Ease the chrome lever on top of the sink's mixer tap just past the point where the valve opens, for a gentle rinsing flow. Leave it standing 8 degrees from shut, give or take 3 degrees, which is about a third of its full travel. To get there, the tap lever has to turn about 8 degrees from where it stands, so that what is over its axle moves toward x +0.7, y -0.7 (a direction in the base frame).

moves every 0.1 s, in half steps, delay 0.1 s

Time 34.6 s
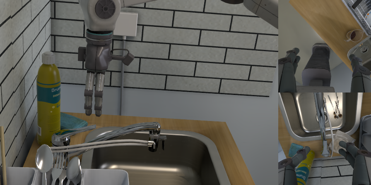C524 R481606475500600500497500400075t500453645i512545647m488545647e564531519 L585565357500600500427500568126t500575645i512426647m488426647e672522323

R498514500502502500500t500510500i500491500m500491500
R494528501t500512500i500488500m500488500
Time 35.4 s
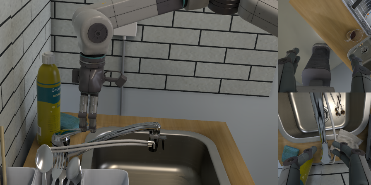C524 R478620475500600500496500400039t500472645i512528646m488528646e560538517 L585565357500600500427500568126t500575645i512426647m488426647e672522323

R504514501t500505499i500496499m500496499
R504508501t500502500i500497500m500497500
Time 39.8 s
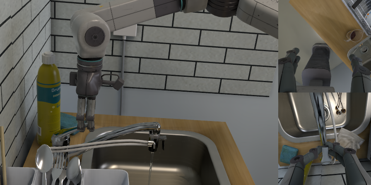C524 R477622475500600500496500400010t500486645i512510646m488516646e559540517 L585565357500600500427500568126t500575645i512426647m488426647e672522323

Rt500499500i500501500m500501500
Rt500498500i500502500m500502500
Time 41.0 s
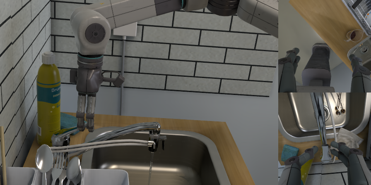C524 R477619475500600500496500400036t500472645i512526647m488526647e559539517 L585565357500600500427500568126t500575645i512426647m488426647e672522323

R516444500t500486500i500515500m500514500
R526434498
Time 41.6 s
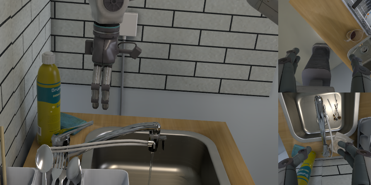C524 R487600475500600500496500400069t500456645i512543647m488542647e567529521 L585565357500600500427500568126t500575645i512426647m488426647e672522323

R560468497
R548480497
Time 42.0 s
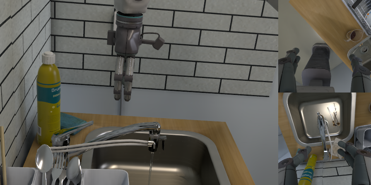C524 R498594474500600500496500400069t500456645i512543647m488542647e576522525 L585565357500600500427500568126t500575645i512426647m488426647e672522323

hold
hold
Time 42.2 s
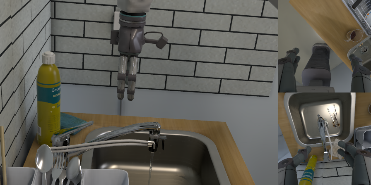C524 R499594474500600500496500400069t500456645i512543647m488542647e578521526 L585565357500600500427500568126t500575645i512426647m488426647e672522323

hold
hold
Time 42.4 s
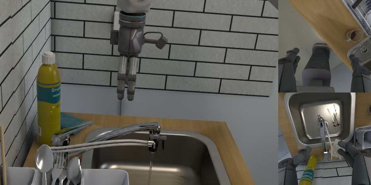C524 R499594474500600500496500400069t500456645i512543647m488542647e577521526 L585565357500600500427500568126t500575645i512426647m488426647e672522323

hold
R504498499
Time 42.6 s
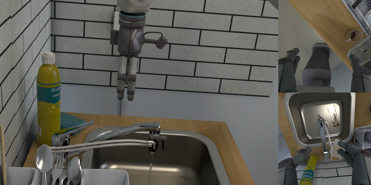C524 R499594474500600500496500400069t500456645i512543647m488542647e577521526 L585565357500600500427500568126t500575645i512426647m488426647e672522323

hold
hold
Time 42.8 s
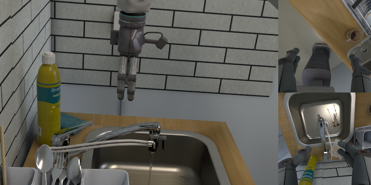C524 R499594474500600500496500400069t500456645i512543647m488542647e577521526 L585565357500600500427500568126t500575645i512426647m488426647e672522323

R502496500
hold
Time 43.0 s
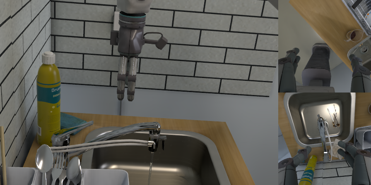C524 R499594474500600500496500400069t500456645i512543647m488542647e577521526 L585565357500600500427500568126t500575645i512426647m488426647e672522323

R504496499
hold
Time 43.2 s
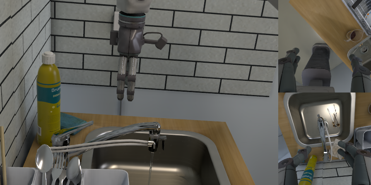C524 R499594474500600500496500400069t500456645i512543647m488542647e577522526 L585565357500600500427500568126t500575645i512426647m488426647e672522323

hold
hold
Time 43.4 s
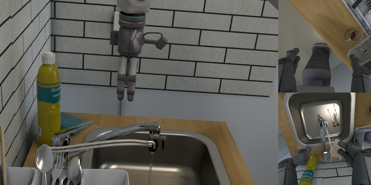C524 R499594474500600500496500400069t500456645i512543647m488542647e577522526 L585565357500600500427500568126t500575645i512426647m488426647e672522323

hold
hold
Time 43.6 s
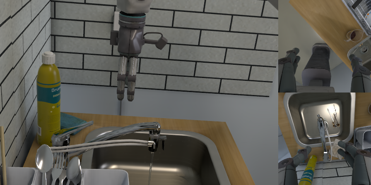C524 R499594474500600500496500400069t500456645i512543647m488542647e577522526 L585565357500600500427500568126t500575645i512426647m488426647e672522323

hold
hold
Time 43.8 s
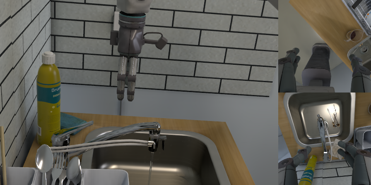C524 R499594474500600500496500400069t500456645i512543647m488542647e577522526 L585565357500600500427500568126t500575645i512426647m488426647e672522323

hold
hold
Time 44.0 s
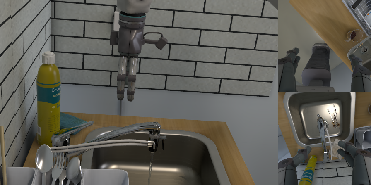C524 R499594474500600500496500400069t500456645i512543647m488542647e577521526 L585565357500600500427500568126t500575645i512426647m488426647e672522323

hold
hold
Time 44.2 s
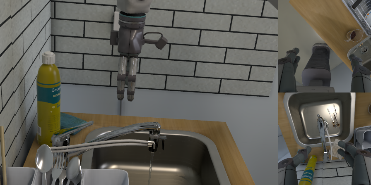C524 R499594474500600500496500400069t500456645i512543647m488542647e577521526 L585565357500600500427500568126t500575645i512426647m488426647e672522323

hold
hold
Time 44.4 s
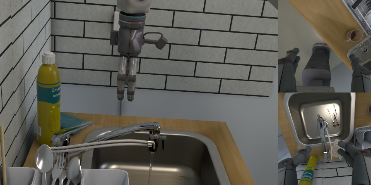C524 R499594474500600500496500400069t500456645i512543647m488542647e577521526 L585565357500600500427500568126t500575645i512426647m488426647e672522323

hold
hold
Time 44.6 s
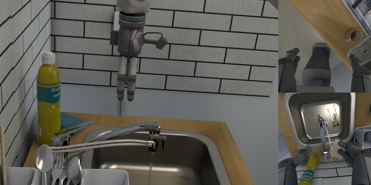C524 R499594474500600500496500400069t500456645i512543647m488542647e577521526 L585565357500600500427500568126t500575645i512426647m488426647e672522323

done
